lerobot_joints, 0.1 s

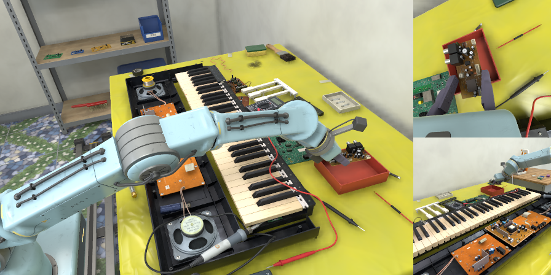R joints 11 60 29 51 -62 40 -153, 877 -17 864, 69 -9 -72, -16 -99 -2, 45. Torso joints 376. Base. Camera 443 -508 1403, 16 78 -60, 96 -26 -9
{"j1.pos": 10.7, "j2.pos": 60.5, "j3.pos": 29.2, "j4.pos": 50.8, "j5.pos": -61.7, "j6.pos": 39.8, "j7.pos": -152.6, "grip.pos": 63, "t1.pos": 376.1, "forward.pos": 0.0, "left.pos": 0.0, "turn_left.pos": 0.0}

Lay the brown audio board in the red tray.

{"j1.pos": 11.1, "j2.pos": 65.5, "j3.pos": 33.4, "j4.pos": 42.8, "j5.pos": -59.9, "j6.pos": 41.4, "j7.pos": -163.1, "grip.pos": 58, "t1.pos": 376.2, "forward.pos": 0.0, "left.pos": 0.0, "turn_left.pos": 0.0}
